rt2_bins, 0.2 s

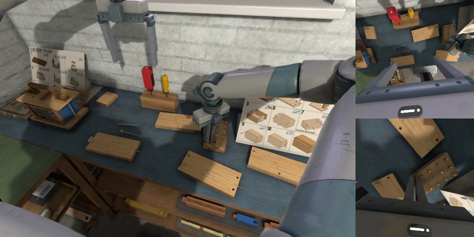R 597 -131 55, 0 -1 -100, 70 -71 1, 6. L 592 132 377, 0 0 -100, 0 -100 0, 128. Base. Camera 123 -168 636, 67 23 -70, 29 -96 -4

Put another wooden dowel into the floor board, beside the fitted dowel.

0 128 128 138 128 128 128 255 128 128 128 128 128 128 0 128 128 128
